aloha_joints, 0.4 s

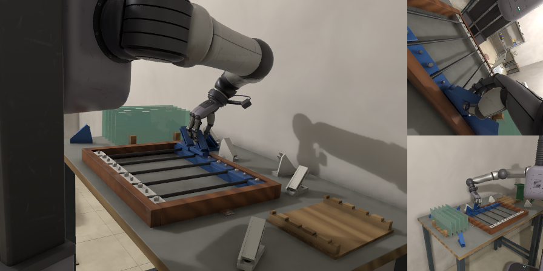R joints 83 13 82 54 -54 -91 -123, 492 22 882, 4 12 -99, -93 36 1, 20, tips 13 23 104, 20 55 105, 5 55 105, -8 36 47. Torso joints 782. Base. Camera -356 -530 1113, 82 52 -22, 55 -83 7
[1.451, 0.219, 1.429, 0.945, -0.940, -1.590, -2.148, 0.24, 0.013, 0.023, 0.104, 0.020, 0.055, 0.105, 0.005, 0.055, 0.105, -0.008, 0.036, 0.047, 0.782, 0.000, 0.000, 0.000]

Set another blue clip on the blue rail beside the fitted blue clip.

[1.447, 0.218, 1.426, 0.943, -0.942, -1.585, -2.151, 0.06, 0.013, 0.031, 0.102, 0.020, 0.051, 0.104, 0.005, 0.051, 0.104, -0.008, 0.036, 0.047, 0.782, 0.000, 0.000, 0.001]
